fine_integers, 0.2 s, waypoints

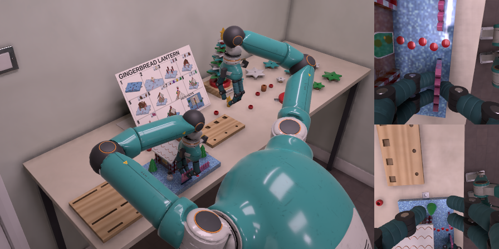R 371 -327 249, 0 0 -100, -99 17 0, 23, tips 0 -21 145, 12 19 146, -12 20 147. L 374 -81 63, 11 -1 -99, -98 16 -11, 1, tips 0 10 144, 12 -8 146, -12 -8 146. Base. Camera -187 671 937, 49 -65 -58, -80 -60 0
37082,-32719,24918,-20192,23994,-2,2312,0,-2066,14525,1151,1933,14609,-1152,1978,14676,37407,-8109,6325,-19842,23364,-1258,55,0,992,14449,1151,-763,14613,-1151,-783,14624,0,0,0

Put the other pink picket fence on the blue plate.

37082,-32723,24913,-20190,23997,0,2333,0,-2077,14523,1152,1859,14637,-1151,1958,14657,37539,-8051,6223,-19872,23398,-1255,23,0,-471,13706,1152,394,14060,-1152,426,14103,10,1,0
